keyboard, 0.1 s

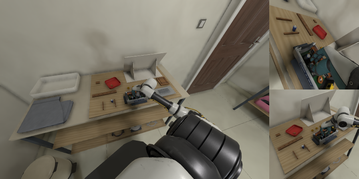R 23 602 487, 0 100 0, -73 0 68, 8, tips 15 36 123, 24 59 125, 6 60 125, -9 41 57, -22 41 52. Base. Head -39 45. Camera 658, 1 73 68, 100 -2 0

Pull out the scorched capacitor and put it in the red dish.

> r6 x8 thumb 0 -2 0 index 1 2 0 middle 0 1 0
